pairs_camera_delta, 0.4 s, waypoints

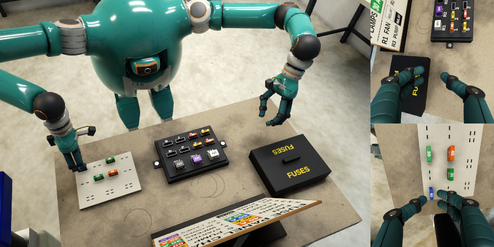R -333 117 843, 3 68 73, 34 68 -65, 19, tips 0 -19 146, 12 17 146, -12 17 146. L 263 -20 862, -30 81 50, -39 -59 71, 32, tips 0 25 146, 12 -24 147, -12 -24 147. Base. Camera 814, 1 -61 -79

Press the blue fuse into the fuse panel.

R: position x=-3 y=+7 z=+5 rotation rx=-0.1 ry=-0.2 rz=+0.2 grip=-1 thumb thumb_x=+0 thumb_y=+1 thumb_z=-1 index index_x=+0 index_y=-1 index_z=+0 middle middle_x=+0 middle_y=+0 middle_z=+0 | L: position x=+0 y=+0 z=+0 grip=+1 thumb thumb_x=+0 thumb_y=+0 thumb_z=+0 index index_x=+0 index_y=+0 index_z=+0 middle middle_x=+0 middle_y=+0 middle_z=+0 | base forward=+0 left=+0 turn_left=+0.0
